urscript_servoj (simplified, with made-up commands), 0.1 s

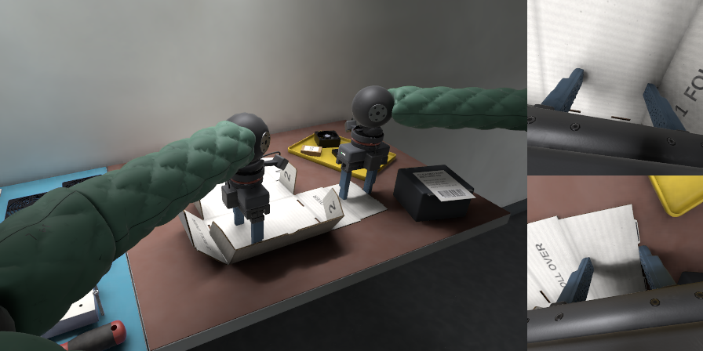R joints 93 29 -90 94 94 -88 64, 813 -19 835, 0 6 -100, 1 -100 -6, 61. L joints 104 51 -105 104 97 -84 -38, 779 273 835, 0 0 -100, -100 -1 0, 80. Torso joints 463. Base. Camera 218 493 1317, 79 -36 -50, -42 -91 0
right: servoj([1.6190, 0.5024, -1.5685, 1.6391, 1.6359, -1.5317, 1.1229])
right: rq_move(113)
left: servoj([1.8168, 0.8851, -1.8268, 1.8081, 1.6999, -1.4680, -0.6596])
left: rq_move(69)
set_torso([0.463])
set_base([0.000, 0.000, 0.0000])

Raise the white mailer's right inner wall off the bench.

right: servoj([1.6219, 0.5009, -1.5589, 1.6411, 1.6440, -1.5312, 1.1233])
right: rq_move(116)
left: servoj([1.8092, 0.8853, -1.8307, 1.8096, 1.6947, -1.4581, -0.6579])
set_base([0.000, 0.000, 0.0004])
